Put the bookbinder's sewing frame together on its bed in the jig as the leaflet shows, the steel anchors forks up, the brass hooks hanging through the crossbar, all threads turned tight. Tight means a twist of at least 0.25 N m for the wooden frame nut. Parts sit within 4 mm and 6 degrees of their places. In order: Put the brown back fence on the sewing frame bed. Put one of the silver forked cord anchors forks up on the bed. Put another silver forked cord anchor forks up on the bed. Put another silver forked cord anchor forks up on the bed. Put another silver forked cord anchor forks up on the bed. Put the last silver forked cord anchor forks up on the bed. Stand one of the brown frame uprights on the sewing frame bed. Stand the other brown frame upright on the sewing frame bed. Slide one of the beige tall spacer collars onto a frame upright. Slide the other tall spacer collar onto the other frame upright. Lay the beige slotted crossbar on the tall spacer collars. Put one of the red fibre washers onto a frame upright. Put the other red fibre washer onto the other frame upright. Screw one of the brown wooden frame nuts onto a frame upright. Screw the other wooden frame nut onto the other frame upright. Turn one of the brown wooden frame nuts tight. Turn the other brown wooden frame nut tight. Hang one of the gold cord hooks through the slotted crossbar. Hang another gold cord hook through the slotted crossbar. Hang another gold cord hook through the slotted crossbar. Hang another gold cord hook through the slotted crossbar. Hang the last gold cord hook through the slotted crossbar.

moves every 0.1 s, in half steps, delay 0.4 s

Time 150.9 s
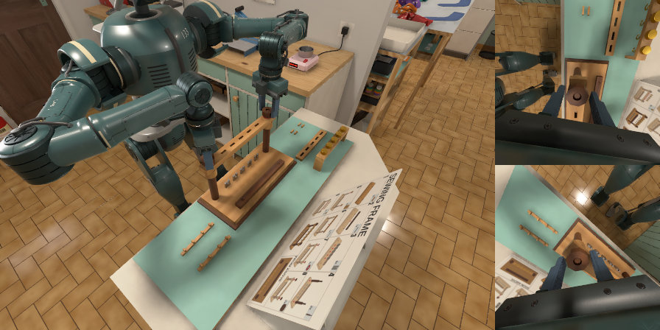C548 R470623366501600499466501594046e408574325 L513624420499600499573500432046e541579490

R500500500500400500500 L500500500500398500500
R502500499500398500500 L500500500500398500500
R500502500500398500500 L500500500500398500500
R501500502500398500500 L500500500500398500500
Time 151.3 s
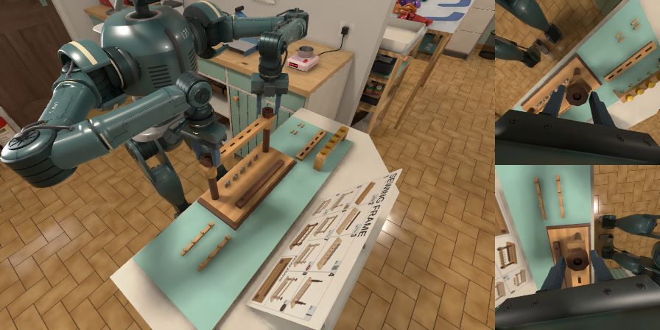C548 R470623366501600499409501542046e408576325 L513624420499600500600501503046e541578490

R501500502500396500500e500496500 L500500500500398500500
R500500500500400500500 L500500500500400500500
R500500500500398500500 L500500500500396500500e500488503
R500500500500398500500 L500500500500398500500
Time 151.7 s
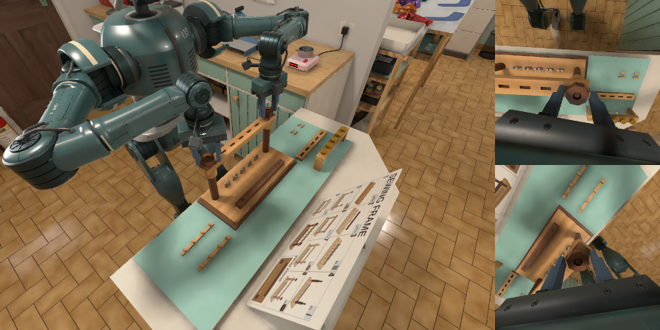C548 R470623366501600500406501466046e408577325 L513624420499600500568501573046e541577490

R500500500500398500500 L500500500500398500500
R500500500498398501500 L500500500500398500500
R500500500498422501500 L500500500500422500500
R500500500500464500500 L500500500500464500500
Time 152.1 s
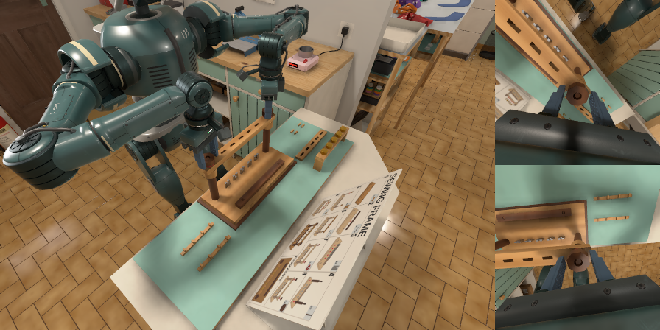C548 R471623366501600500457501410046e408577325 L513624420499600500497500600046e541576490

hold
R500500500
R500500500500500500460 L499500498500500500460
R500500500500500500460 L499500498500500500460
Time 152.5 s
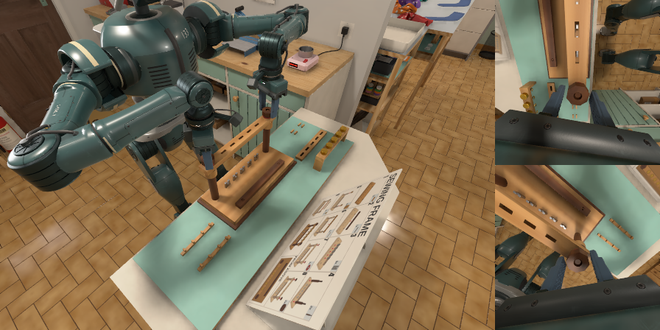C548 R471623366501600500521500402046e408579325 L513624420499600500437499578046e541575490

R500500500500500500460 L500500500500500500460
R500500500500500500490 L501500502500500500490
R500500500500524500490 L500500500500524500490
R500500500500566500490 L500500500500566500490
